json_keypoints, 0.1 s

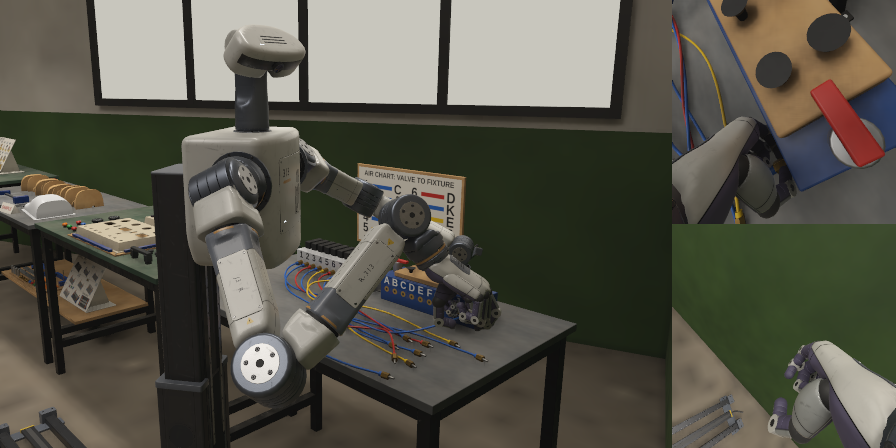R 499 -257 317, 0 0 -100, 100 0 0, 16, tips 17 25 106, 17 69 108, 6 44 74, -10 41 66, -22 40 60. L 515 529 34, 47 -19 -86, 73 -46 50, 2, tips 18 -36 106, 18 -60 107, 6 -46 63, -10 -43 56, -22 -42 50. Base. Camera 479 -1258 728, -19 96 -22, 98 20 0
{"right": {"points": [499.1, -257.2, 436.9, 481.2, -257.4, 316.9, 517.1, -257.5, 316.9], "thumb": [16.8, 25.4, 106.4], "index": [17.3, 68.7, 108.0], "middle": [5.9, 43.7, 74.4], "ring": [-9.8, 40.6, 66.0], "little": [-21.7, 39.5, 59.6]}, "left": {"points": [459.5, 552.2, 137.7, 523.4, 524.1, 39.5, 507.3, 534.3, 28.5], "thumb": [17.9, -35.6, 106.1], "index": [18.3, -59.5, 106.5], "middle": [6.5, -45.5, 62.6], "ring": [-9.8, -43.4, 56.0], "little": [-22.0, -42.3, 50.4]}, "base": [0.0, 0.0, 0.000]}

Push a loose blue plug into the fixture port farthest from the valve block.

{"right": {"points": [499.7, -256.1, 436.9, 481.6, -256.4, 316.9, 517.7, -256.5, 316.9], "thumb": [16.9, 24.6, 106.4], "index": [16.6, 68.7, 108.0], "middle": [5.9, 43.8, 74.5], "ring": [-9.9, 40.6, 65.5], "little": [-21.6, 39.5, 59.6]}, "left": {"points": [459.7, 555.4, 137.2, 523.6, 527.2, 39.1, 509.0, 536.4, 29.0], "thumb": [23.0, -61.6, 89.1], "index": [24.3, -36.5, 88.4], "middle": [6.5, -45.5, 62.7], "ring": [-9.9, -43.4, 56.1], "little": [-21.7, -42.3, 50.4]}, "base": [-0.1, 0.0, 0.001]}
